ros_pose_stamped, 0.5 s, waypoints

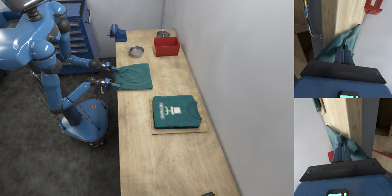R 442 -97 900, 92 -2 -39, -39 1 -92, 4. L 447 99 901, 92 -2 -39, 39 -1 92, 5. Base. Camera 528 -1018 1991, 10 57 -81, 99 -14 3
right_pose: {position: {x: 0.4418, y: -0.0973, z: 0.9001}, orientation: {x: -0.581, y: 0.597, z: -0.396, w: 0.387}}
right_gripper: {position: 0.0039}
left_pose: {position: {x: 0.4474, y: 0.0985, z: 0.9006}, orientation: {x: 0.598, y: 0.581, z: 0.386, w: 0.395}}
left_gripper: {position: 0.0046}
base: {forward: 0.0000, left: 0.0000, turn_left: 0.000}

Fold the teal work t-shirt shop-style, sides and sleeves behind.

right_pose: {position: {x: 0.4412, y: -0.0975, z: 0.8982}, orientation: {x: -0.581, y: 0.596, z: -0.397, w: 0.387}}
right_gripper: {position: 0.0002}
left_pose: {position: {x: 0.4479, y: 0.1126, z: 0.8984}, orientation: {x: 0.596, y: 0.582, z: 0.386, w: 0.396}}
left_gripper: {position: 0.0000}
base: {forward: 0.0008, left: 0.0001, turn_left: 0.000}
